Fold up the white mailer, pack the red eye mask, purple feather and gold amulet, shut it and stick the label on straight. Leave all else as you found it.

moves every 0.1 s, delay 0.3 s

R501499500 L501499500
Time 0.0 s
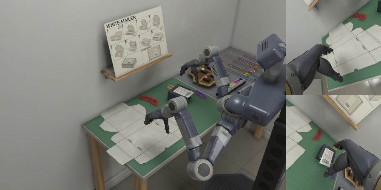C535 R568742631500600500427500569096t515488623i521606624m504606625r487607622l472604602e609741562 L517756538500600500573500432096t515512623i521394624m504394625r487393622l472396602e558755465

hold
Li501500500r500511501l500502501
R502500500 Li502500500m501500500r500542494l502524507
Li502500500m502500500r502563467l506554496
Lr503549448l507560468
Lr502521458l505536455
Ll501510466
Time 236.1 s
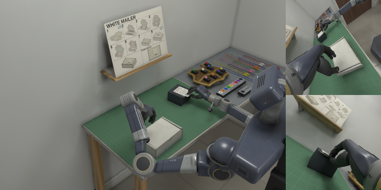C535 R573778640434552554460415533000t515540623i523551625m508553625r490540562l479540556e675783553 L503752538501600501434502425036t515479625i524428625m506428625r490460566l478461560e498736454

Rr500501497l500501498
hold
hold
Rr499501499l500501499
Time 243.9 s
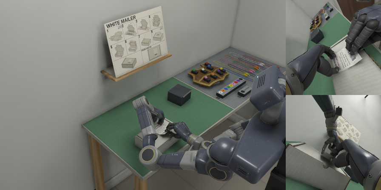C535 R530774548440553560462415537000t515540623i523550625m508550624r490543556l478542551e632783558 L516777563500600501432501426036t515479624i524428625m506428625r490460566l478461560e506746473

Rt500499500i499501500m504501500
Rt500498500i500502500m502502500 Lt501500501
Rt500497500i500503500m501503500 Lm500499500
Rt500496500i500504500m501504500
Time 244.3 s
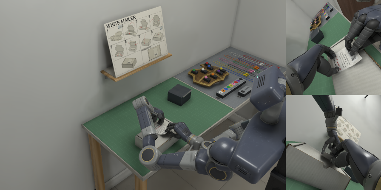C535 R530774548440553560462415537000t515539623i523550625m506550624r490543556l478542551e632783558 L516777563500600501432501426036t515479624i524428625m506428625r490460566l478461560e506746473

Rt500486501i500514501m500514501r500498504l501498502
Rt499484501m499513501r500499504l500499503 Lm500501500
Rt499485500i501510500m499510501r500498507l500498506 Lm500501500
Rt499490500m499504501
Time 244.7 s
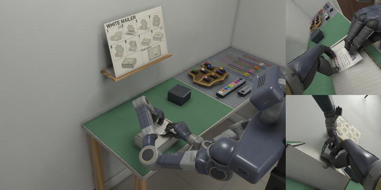C535 R531774549440553560462415537003t515536623i523554625m508553624r490543556l478542551e632783558 L516777563500600501432501426036t515479625i524428625m506427625r490460566l478461560e506746473

Rr500500503l500500503
Rr500500502l501500502
Rm499500500r500500502
Rt499495501
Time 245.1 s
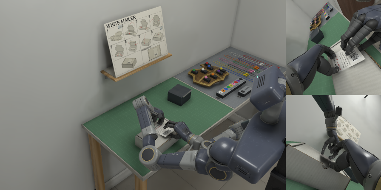C535 R530774549440553560462415537030t516522624i524567625m507567625r490540563l478539557e632783558 L516777563500600501432501426036t515478625i524428625m506428625r490460566l478461560e506746473

R502501498t499496501r500500501l500500501
R504501496
R507500494
R511499490t498496500 Lt500501500
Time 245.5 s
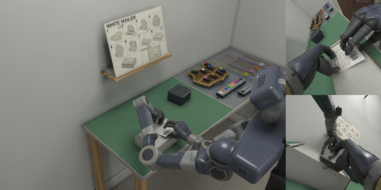C535 R530774549440553560462415537031t515522624i524567625m506567626r490541565l479539559e632783558 L516777563500600501432501426036t515478625i524428625m506428625r490460566l478461560e506746473

R514497485
R518492482t499498500e501503497 Lt498502500
R522485482e501502498 L500504499t498502500
R526474497t500503500e508499505 L500498499t497502500
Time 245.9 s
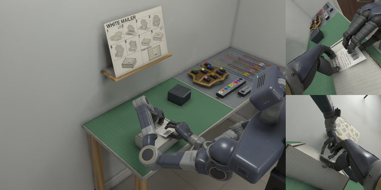C535 R533773547440553560462415537031t515522624i524567625m506567626r490541566l479539560e633783557 L516777563500600501432501426035t517478625i524428625m506428625r490460566l478461560e506746473

R528466516t501506500e517494515 L502492498t496502500e497495498
R531468529e528490522 L513491488t498501500e495500488
R533472535e537486525 L523496478e495509479
R533475536e542482525 L519506482t501499500
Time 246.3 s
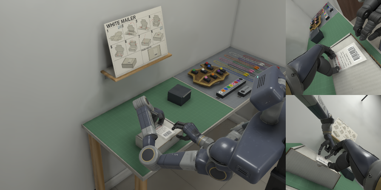C535 R542767541440553560462415537032t514520624i524567625m506567626r490541566l479539560e635784556 L516777563501600501432501426036t516479624i524428625m506428625r490460566l478461560e506746473

R530478534t500501500e543480521 L508512492
R519487521 L502503498
L503492498
L513491488
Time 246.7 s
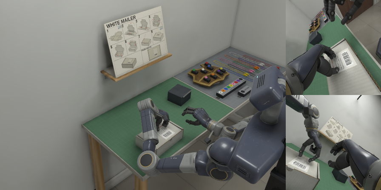C535 R556754555440553560462415537027t515526624i524567625m506567626r490541566l479539560e650778567 L523776557501600502432502426037t514480624i524428625m506428625r490460566l478461560e504748466

L522496477
R501499499 L518506482
L508513493
L502511498
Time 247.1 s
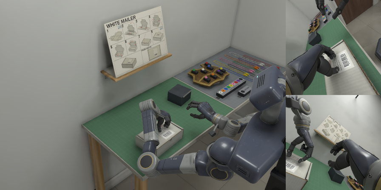C535 R561751561440553560461415537026t515526624i524567625m506567626r490541566l479539560e657775569 L526775555501600501432502426036t515479624i524428625m506428625r490460566l478461560e504749464

hold
hold
hold
hold
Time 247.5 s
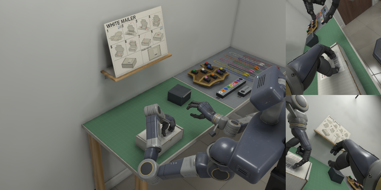C535 R561750561440553560462415537026t515526624i524567625m506567626r490541566l479539560e657775569 L530778550501600502432502426036t515479624i524428625m506428625r490460566l478461560e504753460

L498483498e495488500
L493464494
L481460484
L471468475
L465473471
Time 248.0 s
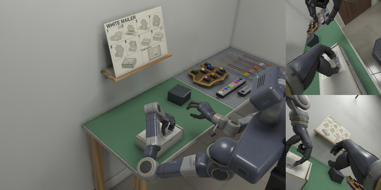C535 R561751561440553560462415537026t515526624i524567625m506567626r490541566l479539560e657775569 L529773549501600501432501426036t515479624i524428625m506428625r490460566l478461560e503751460

L463474470e494486480
L463475470e494483481
L467476473e495483485
L481485484
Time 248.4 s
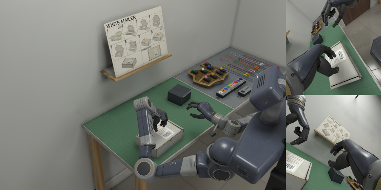C535 R561750561440553560462415537026t515526624i524567625m506567626r490541566l479539560e657775569 L516759539501600502432502426036t515479624i524428625m506428625r490460566l478461560e500744454

L494495495
hold
hold
hold
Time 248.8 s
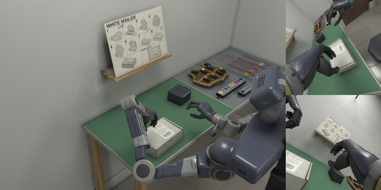C535 R561751561440553560462415537026t515526624i524567625m506567626r490541566l479539560e657775569 L504751530501600502432502426036t515479624i524428625m506428625r490460566l478461560e498738447

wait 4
L502499499
hold
hold
hold
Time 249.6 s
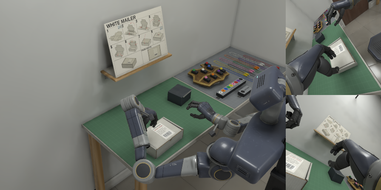C535 R561751561440553560462415537026t515526624i524567625m506567626r490541566l479539560e657775569 L504751530501600501432502426036t515479624i524428625m506428625r490460566l478461560e498738448

hold
hold
hold
hold
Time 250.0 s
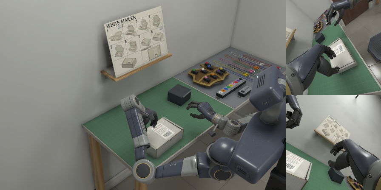C535 R561751561440553560462415537026t515526624i524567625m506567626r490541566l479539560e657775569 L504751530501600501432502426036t515479624i524428625m506428625r490460566l478461560e498738447

hold
hold
hold
hold
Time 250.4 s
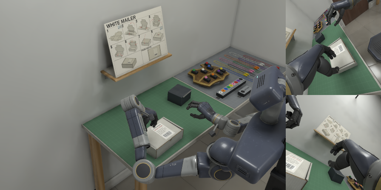C535 R561751561440553560462415537026t515526624i524567625m506567626r490541566l479539560e657775569 L504751530501600501432502426036t515479624i524428625m506428625r490460566l478461560e498738447

done
